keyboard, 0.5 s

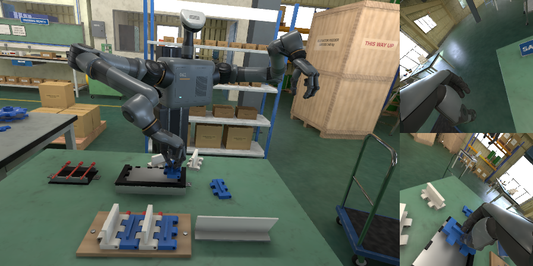R -64 373 663, 6 100 -1, 100 -6 8, 1, tips 16 39 123, 24 56 125, 6 56 125, -13 42 57. L 415 132 869, 0 100 0, -56 0 83, 38, tips 17 -20 124, 26 -74 125, 6 -74 125, -13 -40 67. Base. Camera 458, 3 36 93, 100 -8 0

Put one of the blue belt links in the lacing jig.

R> f3 w1 q1 x1
